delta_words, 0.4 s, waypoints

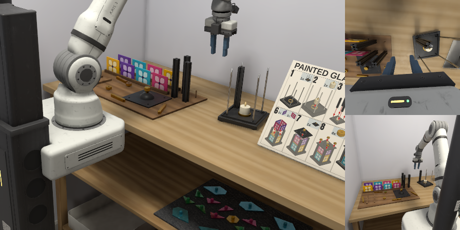R 197 398 1561, 4 100 6, 82 0 -57, 39. Base. Camera 626, 2 39 92, 100 -6 0

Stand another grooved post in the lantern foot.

R left 109 down 26 away 35 tipaway 5 cw 7 tipright 3 B500500500
